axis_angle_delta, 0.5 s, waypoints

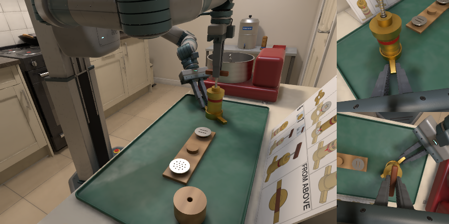R 603 -138 984, 0 0 -100, 24 97 0, 15. L 564 -83 826, 40 -56 -73, -81 -58 0, 18. Base. Camera 598 -867 1210, -22 86 -47, 97 22 -4

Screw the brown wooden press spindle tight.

right position: 0.0 0.0 0.0; rotation: 0.00 0.00 -1.00 37.9; gripper: 1.3
left position: 0.1 0.0 0.0; rotation: -0.06 -0.11 0.99 0.4; gripper: 0.0
base: 0.0 0.0 0.0
